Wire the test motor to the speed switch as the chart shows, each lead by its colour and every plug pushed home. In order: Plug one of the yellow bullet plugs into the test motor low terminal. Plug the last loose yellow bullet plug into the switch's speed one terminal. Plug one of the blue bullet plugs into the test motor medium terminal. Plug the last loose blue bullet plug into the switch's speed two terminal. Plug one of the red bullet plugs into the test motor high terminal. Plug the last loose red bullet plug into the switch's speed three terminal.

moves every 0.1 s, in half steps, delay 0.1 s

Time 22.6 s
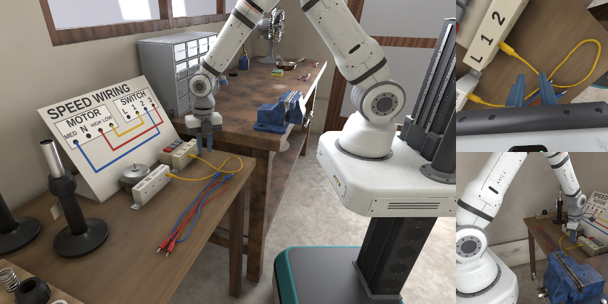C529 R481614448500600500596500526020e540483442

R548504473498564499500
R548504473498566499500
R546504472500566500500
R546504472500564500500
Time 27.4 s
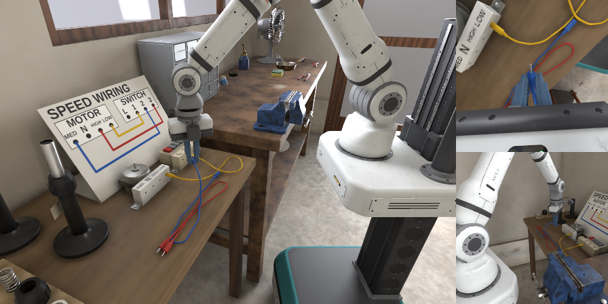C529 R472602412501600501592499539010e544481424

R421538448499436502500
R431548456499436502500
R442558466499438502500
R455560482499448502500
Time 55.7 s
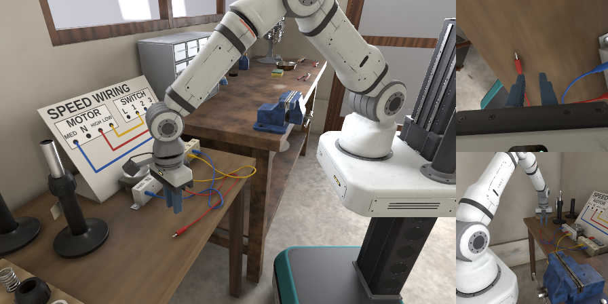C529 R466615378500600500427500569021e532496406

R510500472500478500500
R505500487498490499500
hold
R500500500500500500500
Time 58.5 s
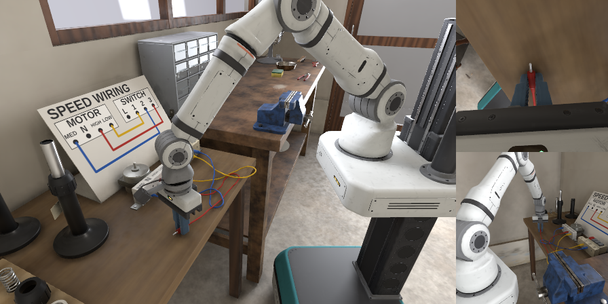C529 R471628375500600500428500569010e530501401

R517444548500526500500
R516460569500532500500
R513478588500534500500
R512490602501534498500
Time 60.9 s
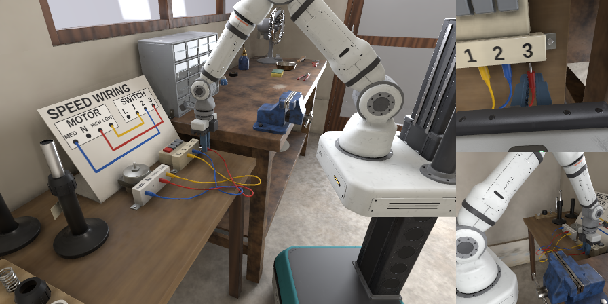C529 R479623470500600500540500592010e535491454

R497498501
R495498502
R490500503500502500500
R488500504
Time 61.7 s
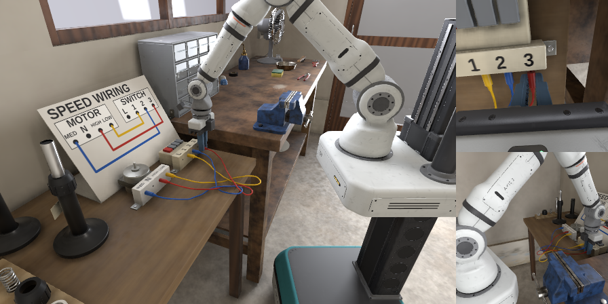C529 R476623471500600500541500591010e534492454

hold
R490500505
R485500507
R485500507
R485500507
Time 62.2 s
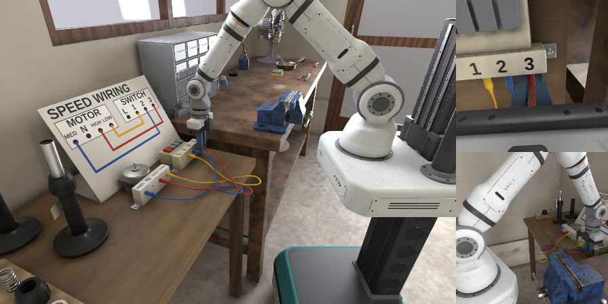C529 R475623471501600500541500591010e533493455

R485500507
R487500506
hold
hold
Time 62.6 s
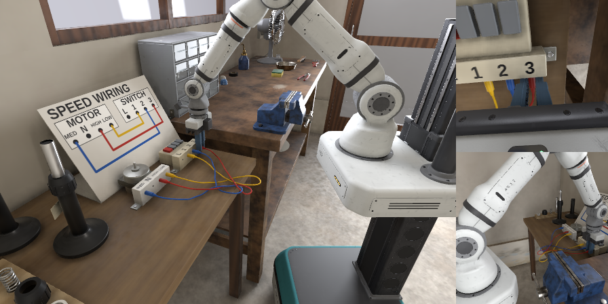C529 R474623472501600500541500591010e532494455

R495500502
R497500501
R500500500
R503500499
hold
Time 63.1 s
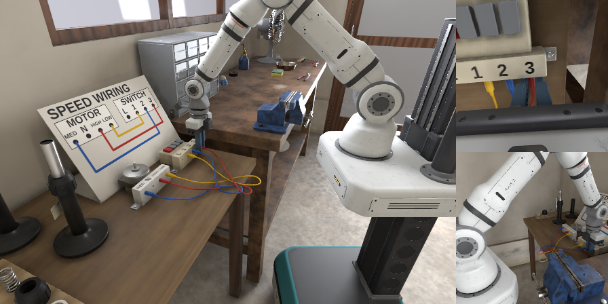C529 R474623472500600500541500591010e533493455

hold
hold
R500500500498500499515
R500500500498500499511
hold
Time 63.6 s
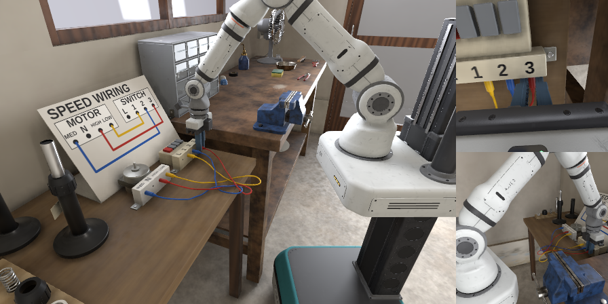C529 R474623472500600500541500591010e533493455

hold
hold
R500498500
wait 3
R500492500
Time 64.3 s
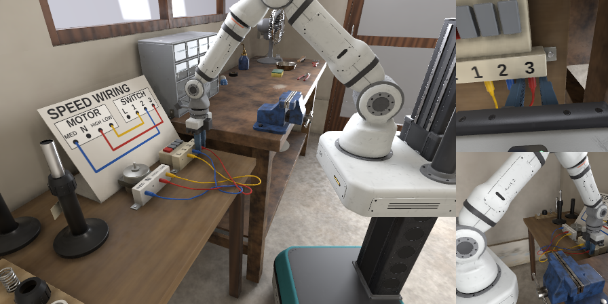C529 R474623472500600499541501591021e533493455

R499482497
R497468490
R495458479
R490446462
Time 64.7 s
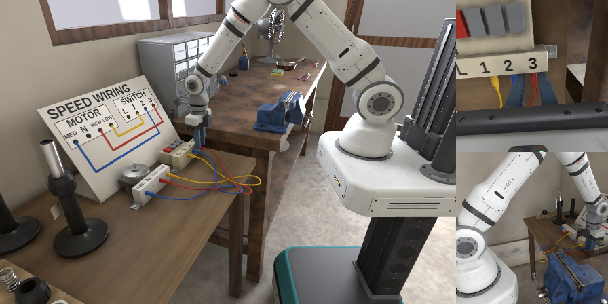C529 R474618470500600499541501591021e534491454

R485440446500500500534
R481440429
R476442419
R473444414
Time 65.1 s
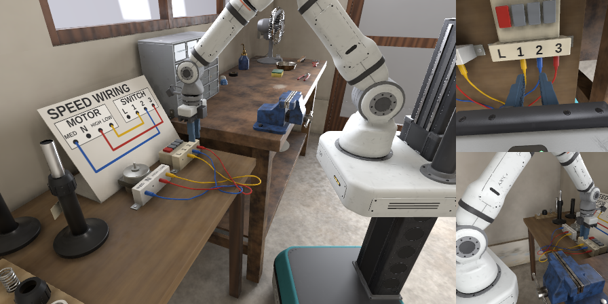C529 R470605457500600500541500591026e539485447

R475446415
R480454425
R484462439
R490474458
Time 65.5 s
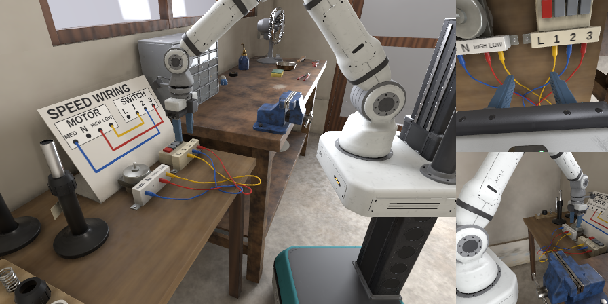C529 R465594440500600500541500591055e542482437

R492484474
R496492488
R499498497
hold
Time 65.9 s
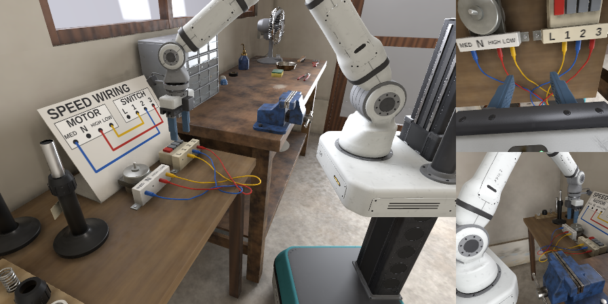C529 R463591435500600500541500591055e542481434

hold
hold
hold
hold
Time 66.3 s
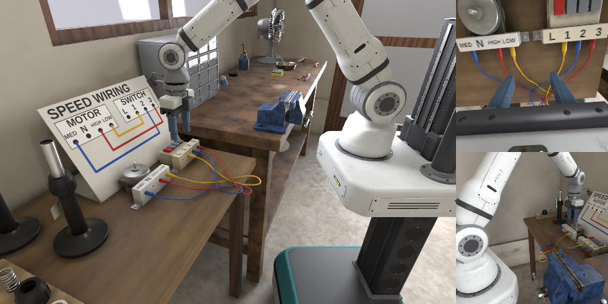C529 R464591435500600500541500591055e542482435

hold
hold
hold
hold
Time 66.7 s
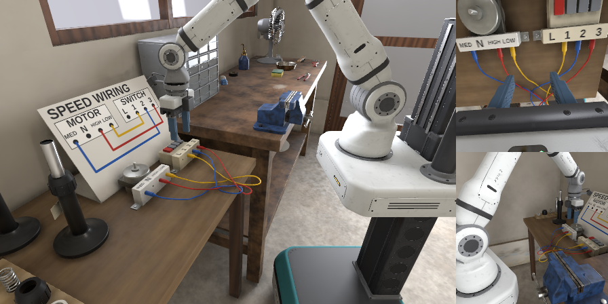C529 R464591435500600500541500591055e542482435

done
